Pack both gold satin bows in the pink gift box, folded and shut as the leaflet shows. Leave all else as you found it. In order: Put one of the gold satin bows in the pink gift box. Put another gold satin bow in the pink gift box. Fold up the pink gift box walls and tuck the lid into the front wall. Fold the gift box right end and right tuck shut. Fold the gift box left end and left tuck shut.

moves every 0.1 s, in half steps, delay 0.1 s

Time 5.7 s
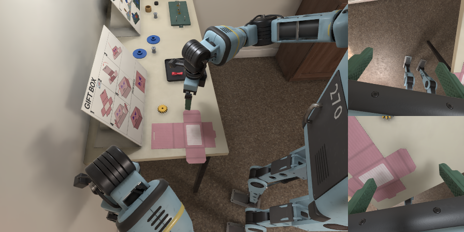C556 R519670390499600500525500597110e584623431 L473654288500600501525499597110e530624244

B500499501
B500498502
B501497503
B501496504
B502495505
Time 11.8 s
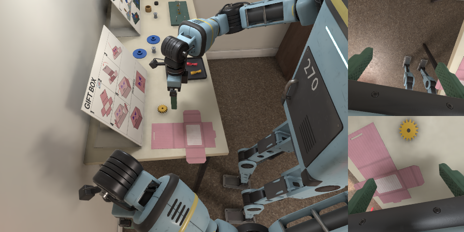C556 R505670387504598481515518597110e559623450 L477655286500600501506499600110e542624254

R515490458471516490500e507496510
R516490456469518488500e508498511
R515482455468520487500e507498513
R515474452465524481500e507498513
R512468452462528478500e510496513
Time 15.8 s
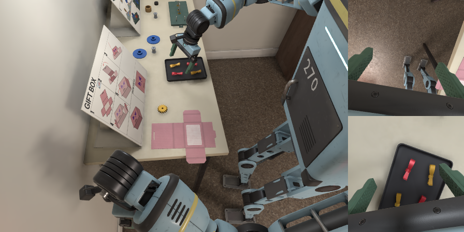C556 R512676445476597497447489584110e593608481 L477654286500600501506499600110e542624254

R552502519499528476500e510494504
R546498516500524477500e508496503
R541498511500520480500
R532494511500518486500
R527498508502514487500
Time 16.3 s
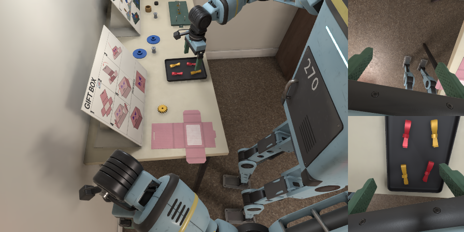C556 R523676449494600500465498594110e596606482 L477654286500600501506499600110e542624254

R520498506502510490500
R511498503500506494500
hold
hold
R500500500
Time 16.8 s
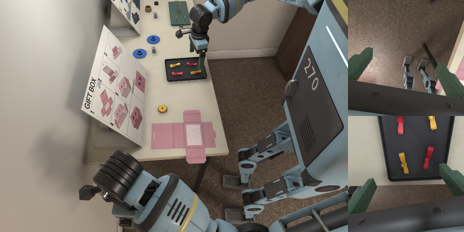C556 R527676450500600500471500596110e596605482 L477654286500600501506499600110e542624254

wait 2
R501510499499500499460
R501520499499500499460
R503534497500500500460
R503546497500500500460
R504552496500500500467
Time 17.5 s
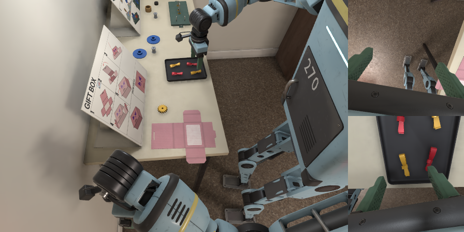C556 R528683450500600500471500596059e596608481 L477654286500600501506499600110e542624254

R504552496
R501544499
R500538497
R501530499
R503524500
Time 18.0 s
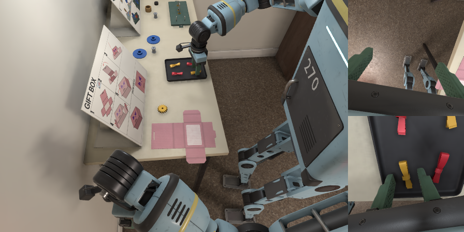C556 R528695449500600500471500596040e595614478 L477654286500600501506499600110e542624254

R500518500
R500512500
hold
hold
hold
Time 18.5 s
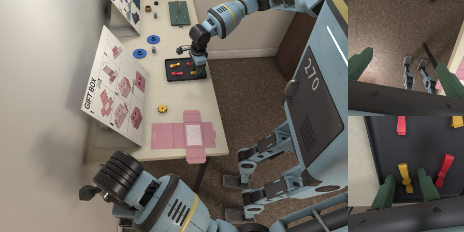C556 R528696449500600500471500596040e595615478 L477655286500600501506499600110e542624254

hold
R500502500 L506504506503506503500
R500498500499500499471 L515510513506512506500e515510478
L528516520510522510500e523510458
R500496500 L538522528512530513500e532510444
R500484500 L546528533515536516500e539512446
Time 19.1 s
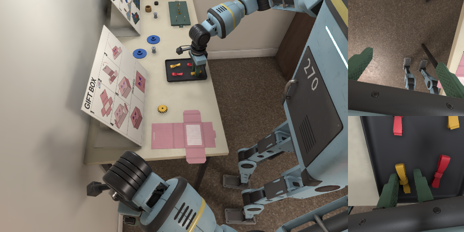C556 R528696449500600499471501596013e595614478 L481657290495600506519495598110e547626246

R500470497 L549530536518538516500e545520454
R496458482 L549528539518538516500
R498456458 L550530538517538514500
R493462426 L549528536518540516500
R491478398 L549528536518538516500
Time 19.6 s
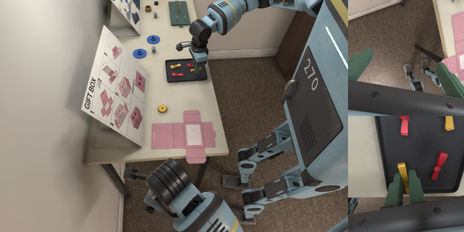C556 R527686440500600499471501596012e593613478 L496665301485595528557485581110e559632236

R491488381501500499500 L550530538517538517500
R490490377 L550528538517538517500
R491492375 L552528536517538514500
R491492375 L552528536517538514500
R491492375 L553528538518538516500
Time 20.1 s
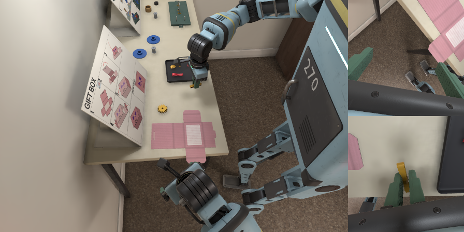C556 R525683407500600500471500596012e577627463 L510673311484586548584486553110e571637230

R490492377e437532420 L553526538518538516500
R488492375 L553526538517538517500
R490490374 L554528536517538517500
R491492381 L552526534515536516500
R492492391 L548522529514534514500
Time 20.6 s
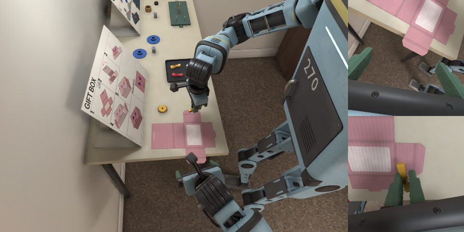C556 R522681373501600500471500596012e561635438 L525680321492575565598495518110e580640228

R495494419 L536518523513526510500
R497496448 L524512516508516506500
R498498474 L511506509503508503500
L504502501
R500500500
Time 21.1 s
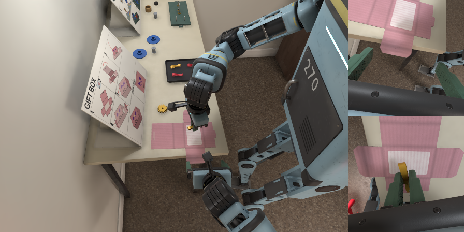C556 R521680360501600500471500596012e557636427 L531683325497571571600500504110e582641228

hold
R500504500 L500500500
R501514501
R503528500
R504546499
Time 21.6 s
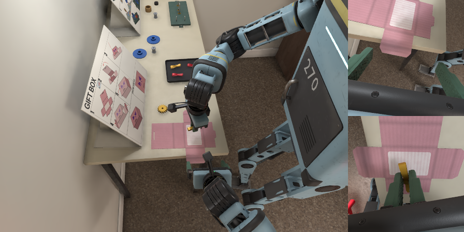C556 R521684360501600500471500596012e558637427 L531683325497571570600500504110e582641228

R504560499
R503556500
R503544500
R501530499
R500516500500500500521
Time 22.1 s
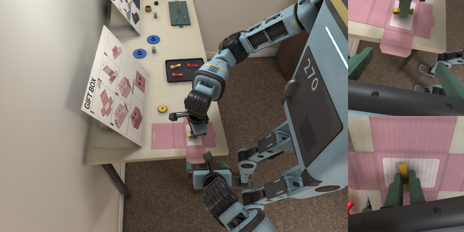C556 R522696359501600500471500596012e561641426 L531683325497571570600500504110e582641228

R500506500
hold
hold
hold
R500488500
R500474503e490488510
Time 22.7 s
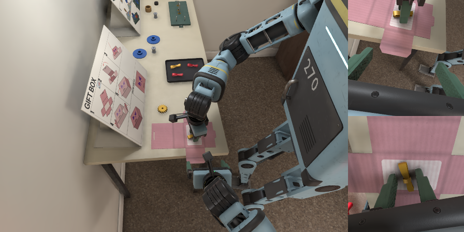C556 R522696359501600500471500596033e561641426 L531683325497571570600500504110e582641228

R497458511
R494450525
R489458552500498500500
R483472580500498500508
R480486600500498500500
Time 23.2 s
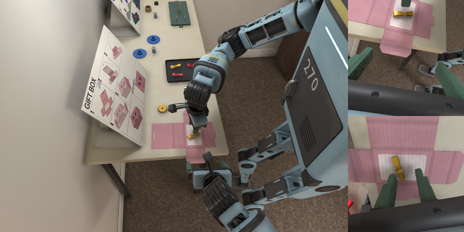C556 R520685371500600500470500596037e561635436 L531683325497571570600500504110e582641228

R477492608
R477494611500498500500
R477494611
R475494613
R477494611500498500500
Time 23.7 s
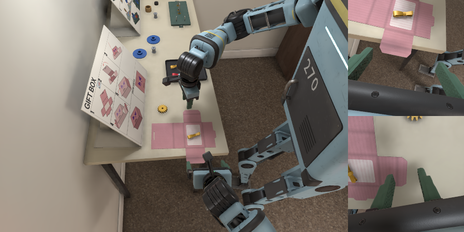C556 R514683398500600500469500595041e569628455 L531683325497571570600500504110e582641228

R478494613e526462553
R477494611
R477494611500498500500
R478496613
R477494611
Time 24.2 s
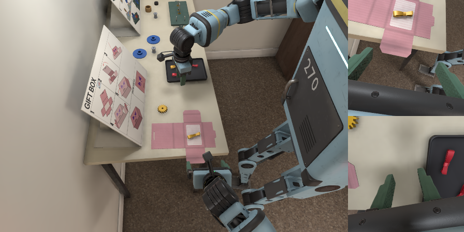C556 R508681429500600499467501595041e576619467 L531683325497571570600500504110e582641228

R478494610500498500500
R478494607
R480494597
R483496575
R489498546
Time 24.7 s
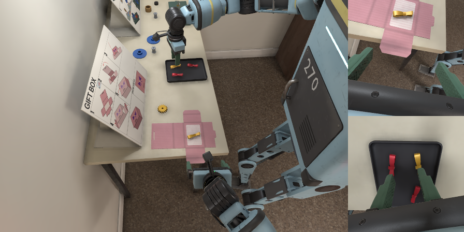C556 R502680459500600499466501594041e577614471 L531683325497571570600500504110e582641228

R495500521
R498498507
hold
R500500500
R501504499
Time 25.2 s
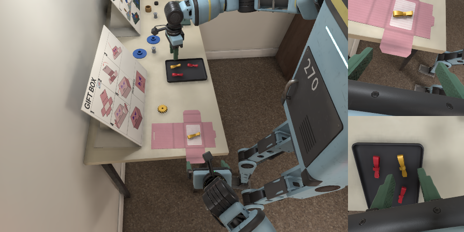C556 R501679462500600500466501594041e577614471 L531683325497571570600500504110e582641228

R503514497
R503526494500502500500
R506542492500504500500
R509554492500504500500
R507554493500504500500
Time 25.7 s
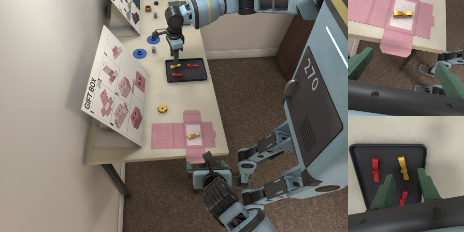C556 R502688460500600500468501595041e577618469 L531683325497571570600500504110e582641228

R504544496e497512491
R501528499
R499516501501500501500
R500508500
hold
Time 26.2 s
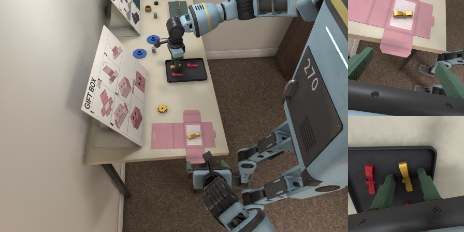C556 R503696460500600500470500595041e577620467 L531683325497571570600500504110e582641228

hold
hold
R500500500500500500471
hold
hold
hold
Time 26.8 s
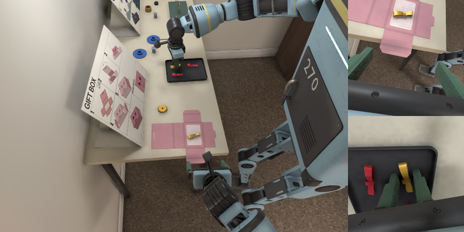C556 R503696460500600500469500595012e577620467 L531683325497571570600500504110e582641228

hold
hold
R500494500
R500480500
R499462496
R502448490
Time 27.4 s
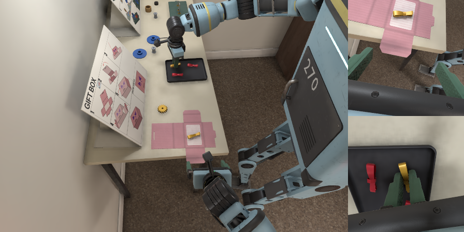C556 R503690459500600500470500595012e577618469 L531683325497571570600500504110e582641228

R506448469
R512460441
R517476414
R522488396
R523494386
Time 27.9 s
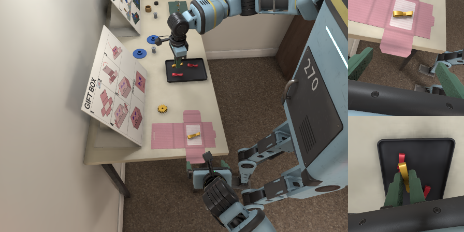C556 R506682441500600500469500595012e578618469 L531683325497571570600500504110e582641228

R523496386e481518477
R525496385e475520471
R523496386e472524463
R525496385
R523494386
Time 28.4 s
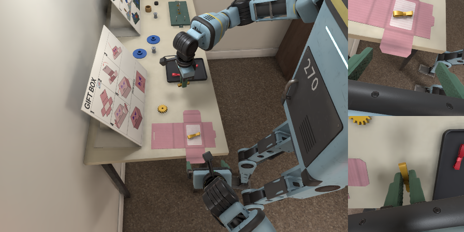C556 R513681410500600500470500595012e571624460 L531683325497571570600500504110e582641228

R526496386
R525496385
R523496389
R520496394
R519496410
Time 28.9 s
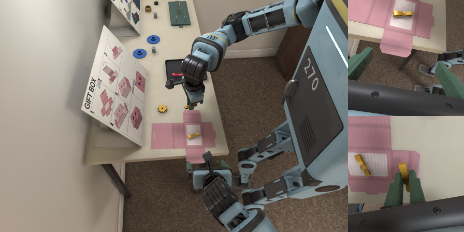C556 R519680379500600500470500595012e562632443 L531683325497571570600500504110e582641228

R514496437
R508498465
R503500489
hold
hold
